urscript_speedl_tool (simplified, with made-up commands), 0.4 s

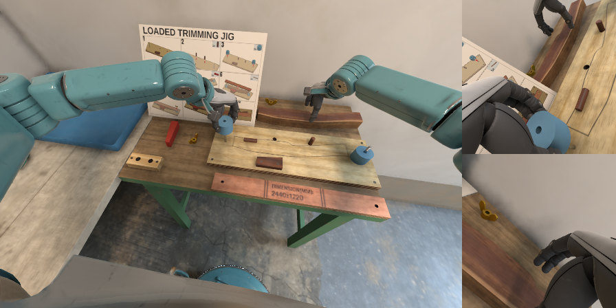R 286 431 497, 0 100 0, 17 0 99, 69, tips 15 4 124, 24 89 126, 6 89 125. L -19 391 393, 0 100 0, -64 0 -77, 42, tips 16 -17 124, 24 -74 125, 7 -74 125. Base. Camera 488, 0 82 58, 100 0 0

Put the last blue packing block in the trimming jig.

right: speedl(in_tool([0.000, 0.000, 0.000, 0.00, 0.00, 0.00]), a=5)
right: rq_move(72)
right: set_thumb([0.000, 0.000, 0.000])
right: set_index([0.000, 0.000, 0.000])
right: set_middle([0.000, 0.000, 0.000])
left: speedl(in_tool([0.000, 0.000, 0.045, 0.00, 0.00, 0.00]), a=5)
left: rq_move(182)
left: set_thumb([0.000, 0.000, 0.000])
left: set_index([0.000, 0.000, 0.000])
left: set_middle([0.000, 0.000, 0.000])
set_base([0.000, 0.000, 0.000])
